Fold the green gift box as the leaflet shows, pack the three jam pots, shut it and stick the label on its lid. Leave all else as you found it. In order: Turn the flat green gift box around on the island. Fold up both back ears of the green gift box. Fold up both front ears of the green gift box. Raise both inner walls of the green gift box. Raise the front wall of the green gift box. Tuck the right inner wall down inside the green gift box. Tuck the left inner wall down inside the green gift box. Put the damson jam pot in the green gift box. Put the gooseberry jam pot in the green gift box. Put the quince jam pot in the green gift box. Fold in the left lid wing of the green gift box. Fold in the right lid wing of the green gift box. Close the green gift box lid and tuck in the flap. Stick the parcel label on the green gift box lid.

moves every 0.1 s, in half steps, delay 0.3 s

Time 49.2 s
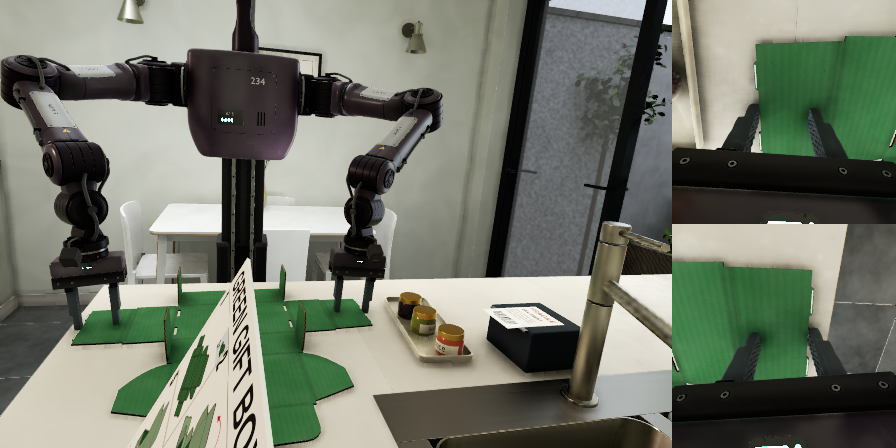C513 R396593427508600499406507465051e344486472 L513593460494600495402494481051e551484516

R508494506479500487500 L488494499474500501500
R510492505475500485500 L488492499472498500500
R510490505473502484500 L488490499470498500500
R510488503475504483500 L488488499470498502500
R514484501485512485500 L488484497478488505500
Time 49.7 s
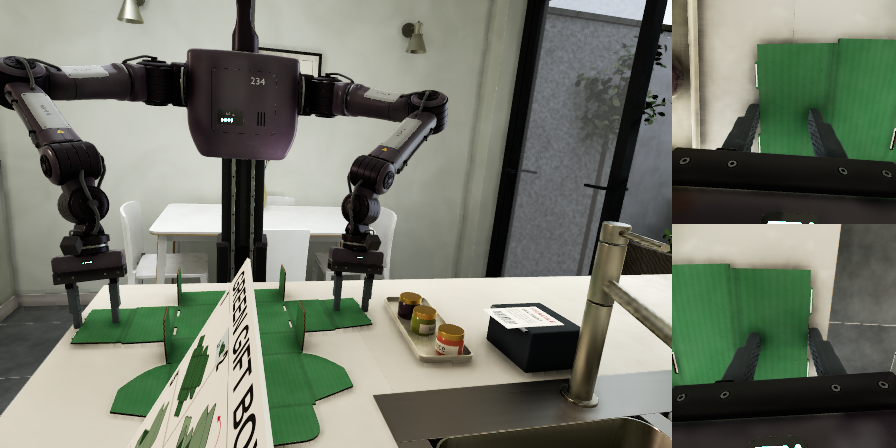C513 R396592427515597483407508465051e336486477 L513592459497597478402492481051e555484523

R516484501495520488500 L490484493488478509500
R514490501500514492500 L490488493496484508500
hold
hold
hold
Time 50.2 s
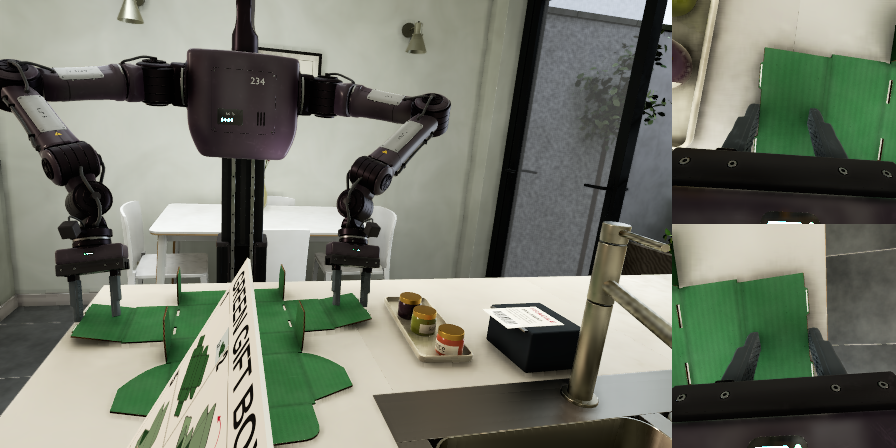C513 R397589426520592466404512475051e327487485 L513589459501592461405488471051e559486532

R516488507502500492500 L484488499496502508500
R523478509503500486500e496492502 L478480497495502514500
R525474511505498484500e496488502 L476474495493502516500
R527476510505496484500 L474474496495502516500
R529480510503496486500 L472476496497502514500
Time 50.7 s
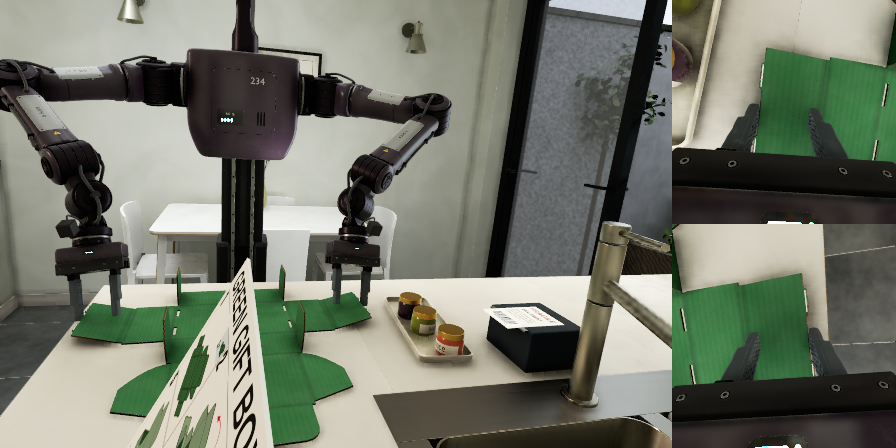C513 R397588426522592467404514477052e327487485 L513588458499592461406486470052e560486532

R529480512503498486500 L470478494497502512500
R531474512503498488500 L470474494497502512500
R529468510503498490500 L472466494497502512500e500488500
R527454508 L474454494
R529444510 L472442496
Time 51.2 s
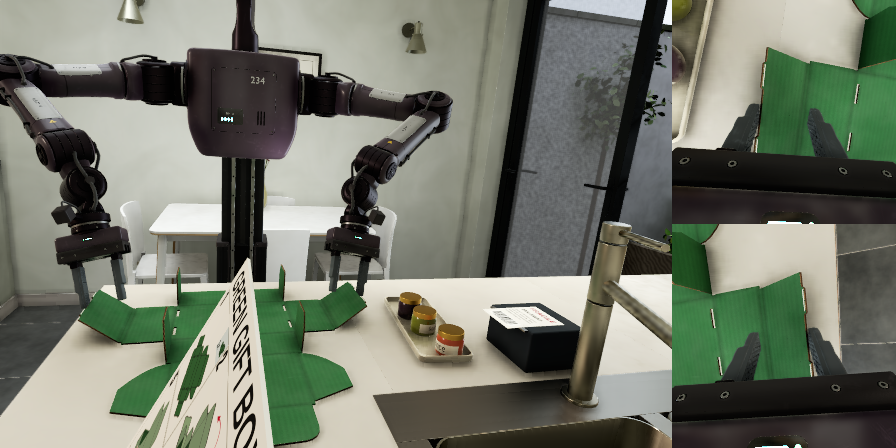C513 R401581427530590469406524477051e325485487 L509582458491590458407477471051e561484536

R533438512 L464438494
R537440516500500500480 L459440492500500500480
R541446514498500508500 L457444488502500492500
R545452513495500516500e547474453 L455452489505500482500
R549462515493500522500 L451462487507500478500e446468401
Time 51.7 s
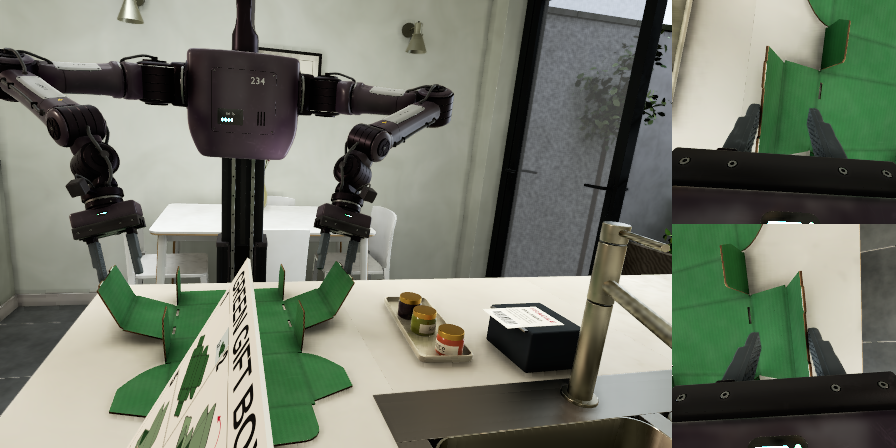C513 R408568429533589470407527477050e324482488 L502568455487589457408473472050e561480536

R553474517493500524500 L447472487507500476500e432468398
R553488519493496524500 L447488489507502476500e424478404
R545498519493494522500 L452498495507504478500e423488416
R525500515497496514500 L472502500505504486500
L490500503
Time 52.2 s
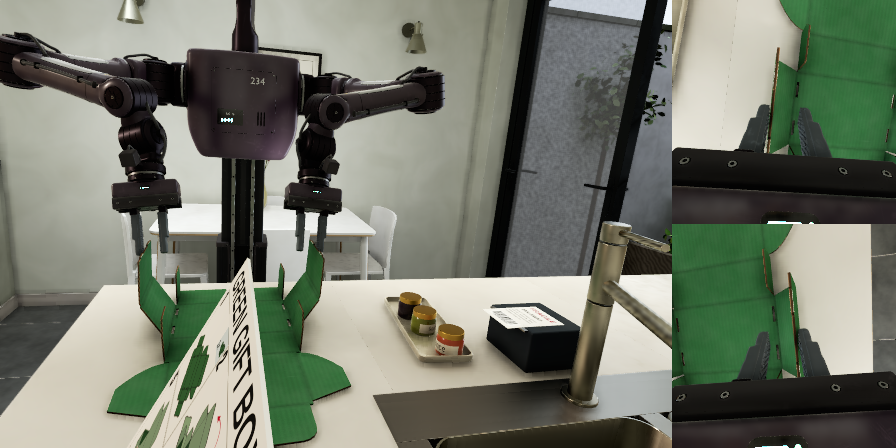C513 R421559433517592465403509475030e337476476 L489558452503592462405491471030e550473515

hold
R500500504500500500470 L498498504498500500470
hold
L500500502
hold
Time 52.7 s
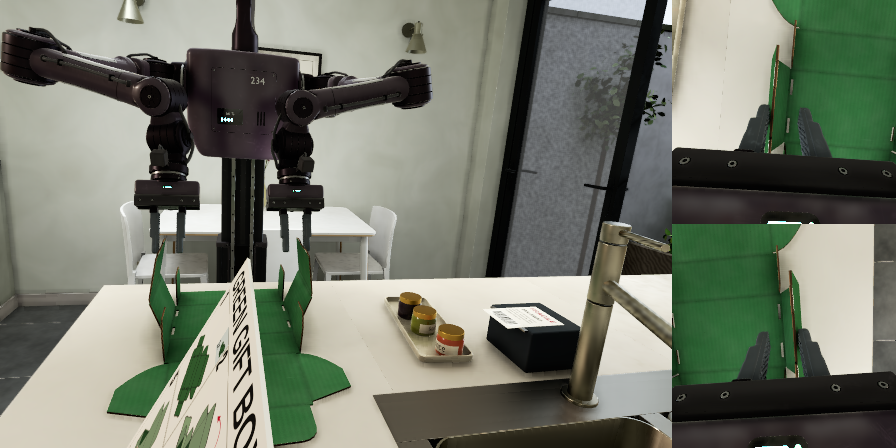C513 R426559435510593464404500473030e348474469 L484559451510593464404500473030e540471504

hold
R500498502
hold
hold
hold
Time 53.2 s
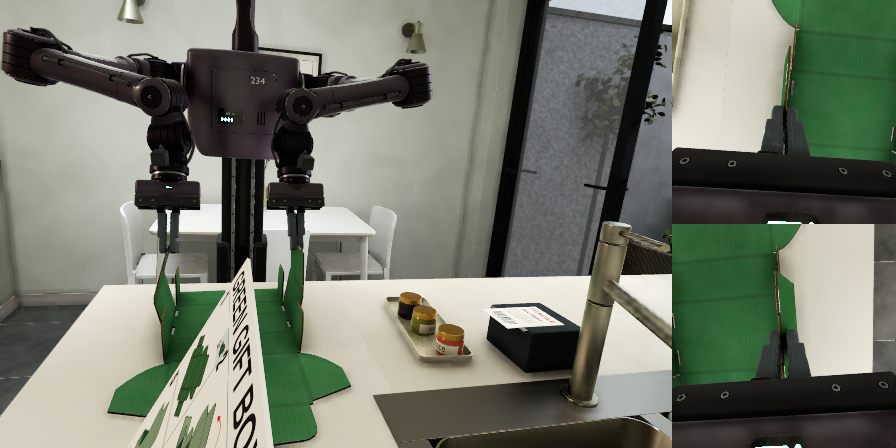C513 R426558435510593463404500473005e349474469 L484558451511593464404501473002e540471504

hold
R482514495 L518510505
R463520490 L539516512
R455528489 L545524513
R459534488 L543530514
R463540490 L539534512
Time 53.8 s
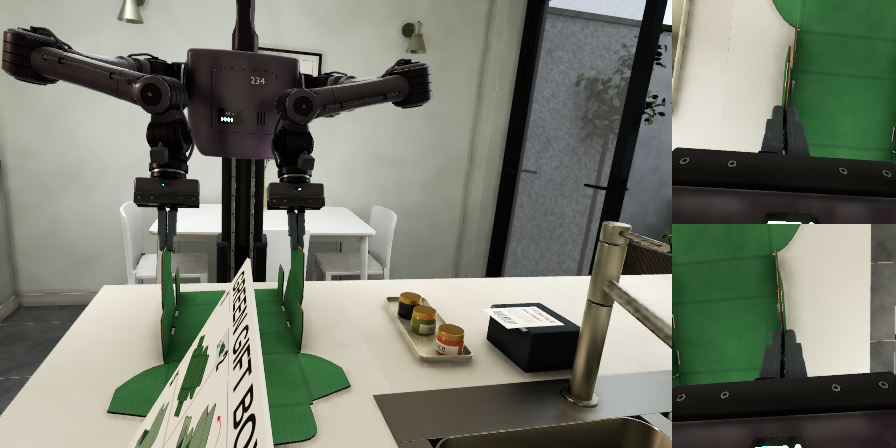C513 R424558435509592463404499473002e348474470 L485558452511592464404501473002e541471505

R469544492 L535538510
R476546493 L531542508e517514517
R482544497502500498540 L525542509502500502540
R490528499502500498540 L514528505502500502540
R498510502502500498540 L504512504502500502540
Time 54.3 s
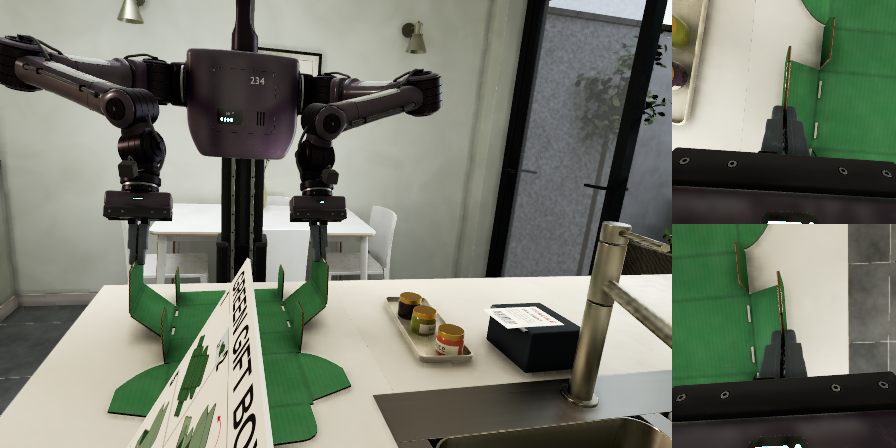C513 R412565431509592463404498473002e338477475 L496565455511592463404501473002e549475514

R502502504502500498540 L500502504502498502540
R502500504502500498540 L498500504502498500540
R500500502502500498540 L498500502500500500540
R498498502500500500535 L498498502500500500540
L500498504500500500528
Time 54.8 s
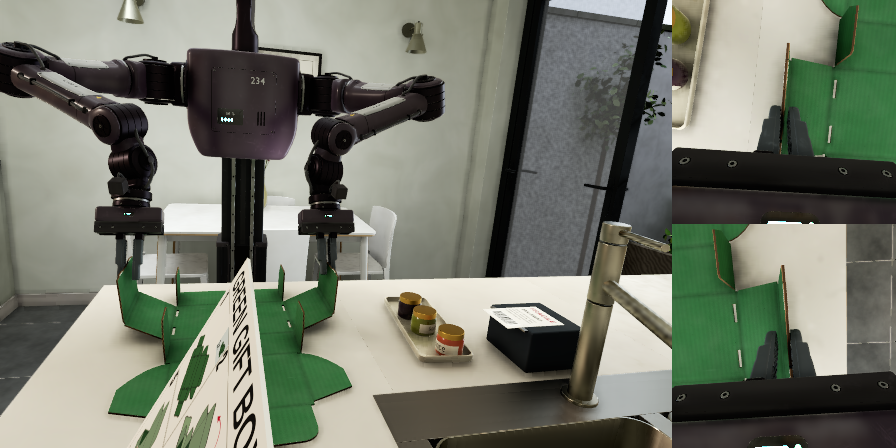C513 R410571430509593463404499473020e336480476 L500571456510593464404500473014e551477516

R500498504
hold
hold
hold
R498494504500500498500 L500494504
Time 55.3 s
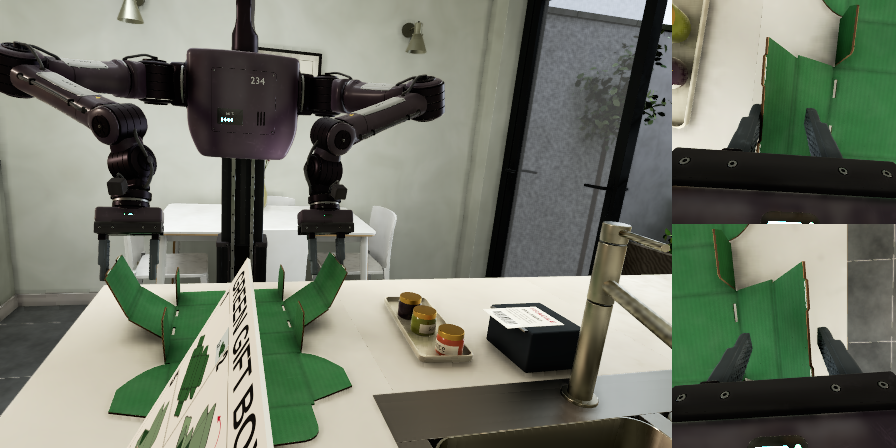C513 R410571430510593464404500473070e336480477 L500571456511593464404501473051e551477516

R487468515502500494500 L503468520498500506500
R476442527503500490500 L506442538497500510465
R474434544503496488500 L501436552495500512500
R481446557503490490500 L489448557495500512500
R496474566502482492500e464492540 L471478558495500512500e518494535
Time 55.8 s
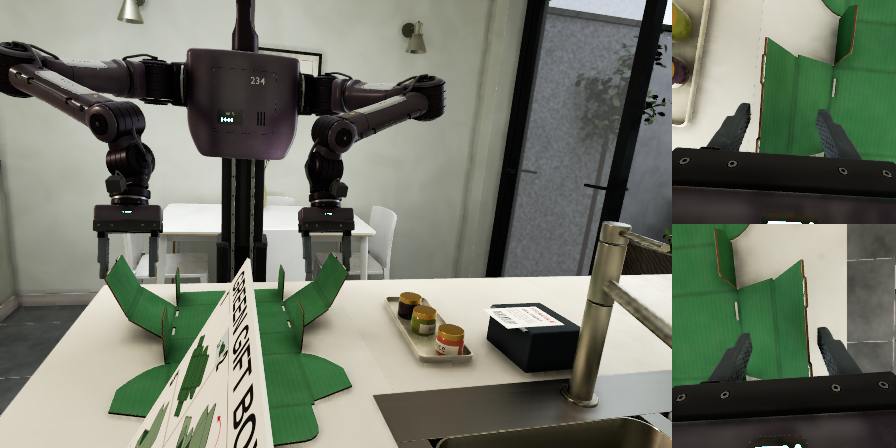C513 R409569431512593465404502473070e333479479 L500569457509593464404499473070e553476519

R512502573502474494500 L453506557495500512500
R516514577502470496500 L445518555495500510500
R516516575502472496500 L447518553494500508500
R511508547502484498500 L466510536496500506500
R503502520
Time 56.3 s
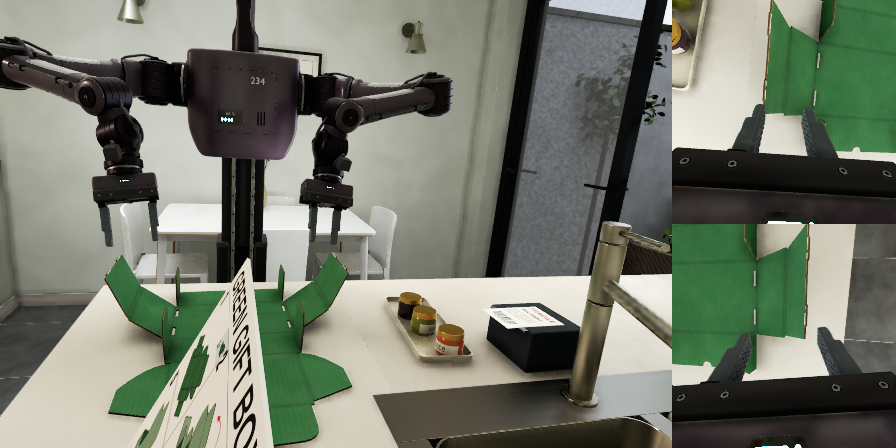C513 R406559447524592469409511461070e321476491 L495559472498591459405486473035e560474532

hold
hold
hold
hold
R498498504
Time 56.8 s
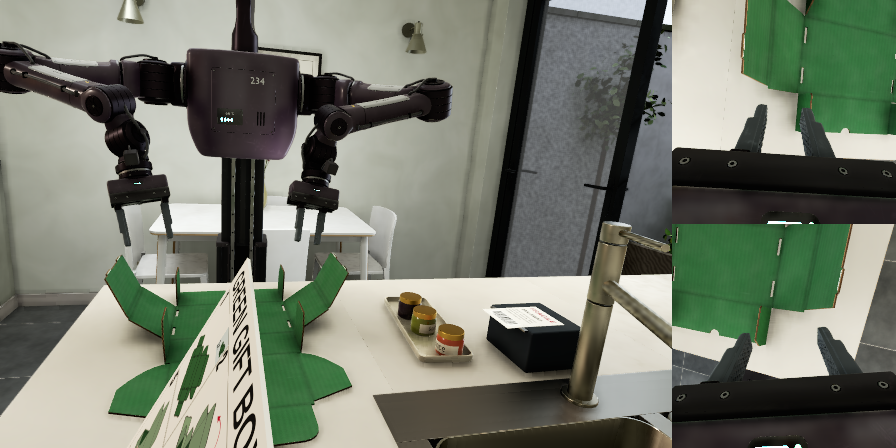C513 R408561457529592474415513450070e318478495 L487562479494590457405481474035e560477531

L500500504
L500500504
hold
hold
R508504508492486504460 L470522494494498500500
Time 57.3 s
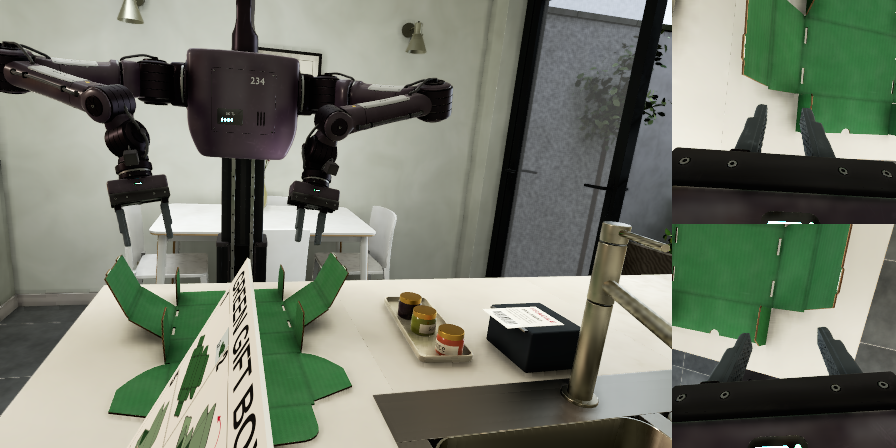C513 R408561457529592474414513450070e318478495 L487562479494590457405481474035e560477531

R519510513484472509500 L441546487488498501500
R523514513481468511500 L437556486486498499500
R525512513481468511500 L451556487486498497500e461562454
R525510515481470511500 L471556492483498491500e473574480
R525510517481470511500e521502475 L492558496483498485500e478572497
